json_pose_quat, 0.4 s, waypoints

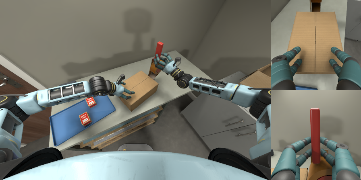R 629 -145 262, 74 64 21, 65 -76 1, 15, tips 19 -16 130, 19 15 130, -19 16 131, -19 -15 130. L 462 55 130, 43 -49 -76, -75 -66 0, 77, tips 19 46 131, 19 -47 131, -19 -47 131, -19 46 131. Base. Head 0 55. Camera 124 -1 616, 57 0 -82, 0 -100 0
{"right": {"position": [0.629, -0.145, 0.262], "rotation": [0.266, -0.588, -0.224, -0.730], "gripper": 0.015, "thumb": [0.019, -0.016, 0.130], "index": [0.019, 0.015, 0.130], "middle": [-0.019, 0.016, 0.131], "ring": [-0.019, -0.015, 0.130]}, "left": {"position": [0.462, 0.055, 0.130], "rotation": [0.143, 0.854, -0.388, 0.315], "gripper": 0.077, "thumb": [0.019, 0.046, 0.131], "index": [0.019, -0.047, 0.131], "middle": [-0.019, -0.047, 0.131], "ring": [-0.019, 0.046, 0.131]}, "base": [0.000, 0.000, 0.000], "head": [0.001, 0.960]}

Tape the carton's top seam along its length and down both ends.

{"right": {"position": [0.623, -0.137, 0.263], "rotation": [0.311, -0.619, -0.126, -0.710], "gripper": 0.000, "thumb": [0.019, 0.013, 0.114], "index": [0.019, -0.027, 0.096], "middle": [-0.019, -0.029, 0.096], "ring": [-0.019, 0.027, 0.098]}, "left": {"position": [0.462, 0.056, 0.121], "rotation": [0.140, 0.855, -0.388, 0.313], "gripper": 0.078, "thumb": [0.019, 0.047, 0.131], "middle": [-0.019, -0.046, 0.131]}}
